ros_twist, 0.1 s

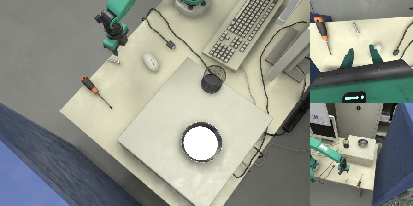R 296 -360 157, 0 1 -100, -82 57 1, 46. Camera 903 -245 1289, -30 1 -96, 10 99 -2

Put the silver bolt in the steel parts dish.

twist: {linear: {x: -0.021, y: -0.095, z: -0.159}, angular: {x: 0.01, y: 0.00, z: 0.35}}
gripper: {position: 0.046}
